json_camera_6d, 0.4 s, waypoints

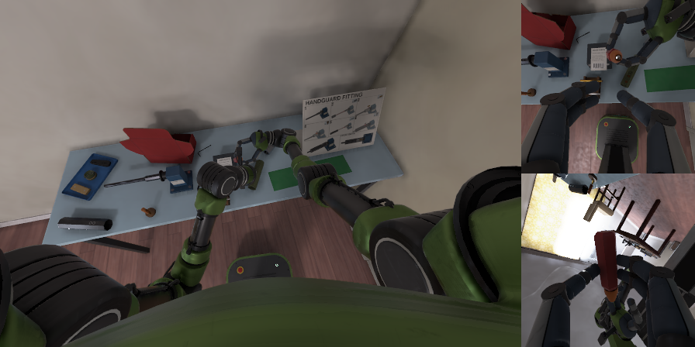R -89 -67 820, -74 65 -18, 62 76 21, 19, tips 0 -18 145, 12 18 146, -12 18 146. L -80 -5 707, -19 -8 98, 98 -3 19, 25, tips 0 21 146, 12 -20 147, -12 -20 147. Base. Camera 961, 0 -47 -88
{"right": {"position": [-0.089, -0.067, 0.820], "rotation": [-0.274, -0.048, 0.960, 0.616, 0.758, 0.214], "gripper": 0.019, "thumb": [0.000, -0.018, 0.145], "index": [0.012, 0.018, 0.146], "middle": [-0.012, 0.018, 0.146]}, "left": {"position": [-0.080, -0.005, 0.707], "rotation": [-0.010, -0.996, -0.087, 0.981, -0.026, 0.190], "gripper": 0.025, "thumb": [0.000, 0.021, 0.146], "index": [0.012, -0.020, 0.147], "middle": [-0.012, -0.020, 0.147]}, "base": [0.000, 0.000, 0.000]}

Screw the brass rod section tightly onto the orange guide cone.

{"right": {"position": [-0.074, -0.069, 0.821], "rotation": [-0.271, -0.049, 0.961, 0.614, 0.760, 0.212], "gripper": 0.004, "thumb": [0.000, 0.007, 0.134], "index": [0.012, -0.008, 0.133], "middle": [-0.012, -0.008, 0.133]}, "left": {"position": [-0.107, 0.016, 0.755], "rotation": [0.328, -0.944, -0.019, 0.928, 0.319, 0.195], "gripper": 0.025, "thumb": [0.000, 0.022, 0.146], "index": [0.012, -0.021, 0.147], "middle": [-0.012, -0.021, 0.147]}, "base": [0.000, 0.000, 0.000]}
